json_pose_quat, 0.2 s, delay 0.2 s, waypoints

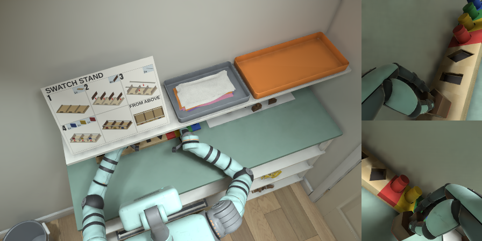R 578 -246 83, 17 -1 -99, 97 -16 17, 11, tips 12 26 104, 18 51 105, 4 49 105. L 662 -13 79, 7 -7 -99, -86 51 -10, 11, tips 13 -28 104, 18 -52 105, 3 -52 105. Base. Camera -140 -31 1449, 51 -15 -85, -34 -94 -4
{"right": {"position": [0.578, -0.246, 0.083], "rotation": [0.057, 0.758, 0.647, 0.061], "gripper": 0.011, "thumb": [0.012, 0.026, 0.104], "index": [0.018, 0.051, 0.105], "middle": [0.004, 0.049, 0.105]}, "left": {"position": [0.662, -0.013, 0.079], "rotation": [0.014, -0.494, 0.868, -0.050], "gripper": 0.011, "thumb": [0.013, -0.028, 0.104], "index": [0.018, -0.052, 0.105], "middle": [0.003, -0.052, 0.105]}, "base": [0.000, 0.000, 0.000]}

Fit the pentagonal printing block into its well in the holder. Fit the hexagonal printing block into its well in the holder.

{"right": {"position": [0.578, -0.247, 0.082], "rotation": [0.057, 0.759, 0.646, 0.061], "gripper": 0.000, "thumb": [0.013, 0.041, 0.100], "index": [0.017, 0.042, 0.102], "middle": [0.004, 0.044, 0.103]}, "left": {"position": [0.672, -0.014, 0.077], "rotation": [0.016, -0.495, 0.868, -0.051], "gripper": 0.000, "thumb": [0.014, -0.042, 0.099], "index": [0.017, -0.043, 0.102], "middle": [0.004, -0.047, 0.103]}, "base": [0.000, 0.001, 0.000]}
